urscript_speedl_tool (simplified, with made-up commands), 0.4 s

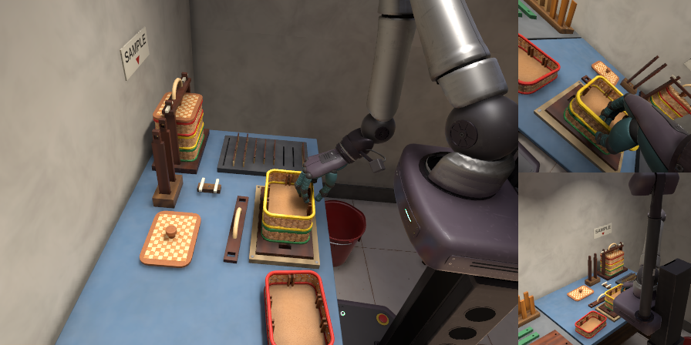R 177 603 646, -6 100 -3, -99 -7 -10, 17, tips 15 31 124, 23 63 125, 6 63 125, -10 40 66, -21 39 59. Base. Camera 717, 4 63 77, 100 -6 0

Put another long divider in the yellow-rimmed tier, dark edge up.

speedl(in_tool([-0.009, 0.013, -0.109, 0.00, 0.00, 0.00]), a=5)
rq_move(210)
set_thumb([0.000, 0.000, 0.000])
set_index([0.000, 0.000, 0.000])
set_middle([0.000, 0.000, 0.000])
set_ring([0.000, 0.000, 0.000])
set_little([0.000, 0.000, 0.000])
set_base([0.000, 0.000, 0.000])
